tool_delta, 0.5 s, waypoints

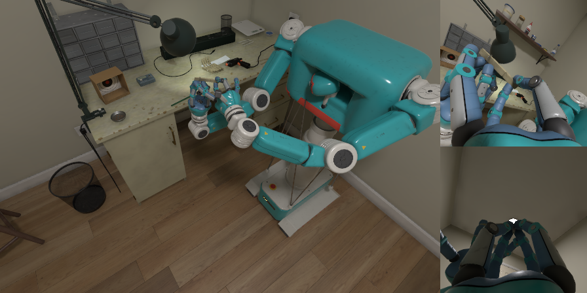R -63 462 657, 9 -100 1, -66 -6 -75, 6, tips 0 -9 124, 10 0 124, 0 11 125, -11 0 125. L -8 458 659, -39 -20 90, 28 -96 -10, 4, tips 0 8 123, 75 0 122, 0 -9 122, -76 0 122. Camera 1540, 0 77 64, 100 -1 0

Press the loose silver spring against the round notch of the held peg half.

R500500500500500500494t500504496i493500495m500490494r509500494 L500500500500500500496t500483489i500500500m500525482r500500500
